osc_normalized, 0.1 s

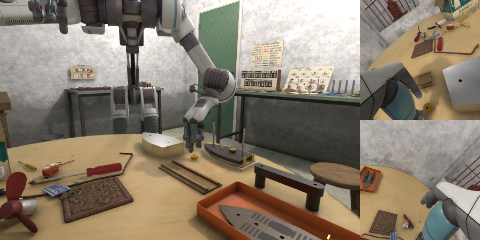R 613 -212 422, 0 0 -100, 100 0 0, 119, tips 21 -14 152, 30 130 154, 6 130 155. L 577 172 55, -1 0 -100, -69 73 1, 18, tips 21 -31 153, 23 -84 154, 9 -54 93. Base. Camera 1236 -54 291, -95 25 -21, 25 97 0

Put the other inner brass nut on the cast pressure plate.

[0.000, 0.000, 0.000, 0.000, 0.000, 0.000, -1.00, 0.000, 0.000, 0.000, 0.000, 0.000, 0.000, 0.000, 0.000, 0.000, -0.001, -0.002, -0.056, 0.000, 0.000, 0.000, 0.80, 0.000, -0.019, 0.000, 0.000, 0.024, 0.007, 0.000, 0.000, 0.000, 0.000, 0.000, 0.000]
